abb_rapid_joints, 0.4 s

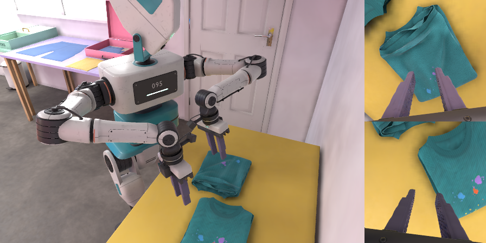R joints 107 37 -108 103 -82 70 -22, 480 -129 122, 12 12 -99, 99 -8 11, 40. L joints 101 28 -99 118 -92 93 2, 394 123 122, 15 19 -97, -99 -3 -16, 40. Torso joints 316. Base. Camera 967 -491 811, -67 50 -54, 61 80 -1
T_ROB_R: MoveAbsJ [106.8,37.2,-108.4,103.5,-81.8,70.3,-22.2], vmax, fine, tool0;
T_ROB_R: g_MoveTo 40.0;
T_ROB_L: MoveAbsJ [100.8,28.4,-98.7,118.1,-92.1,93.2,1.6], vmax, fine, tool0;
T_ROB_L: g_MoveTo 40.0;
Set_torso [315.9];
Set_base [0.0,0.0,0.0];

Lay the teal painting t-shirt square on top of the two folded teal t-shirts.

T_ROB_R: MoveAbsJ [106.3,39.6,-107.3,106.6,-82.7,69.9,-36.4], vmax, fine, tool0;
T_ROB_L: MoveAbsJ [101.2,30.2,-99.2,116.6,-91.9,92.6,13.4], vmax, fine, tool0;
Set_torso [314.9];
Set_base [-0.1,0.0,0.0];
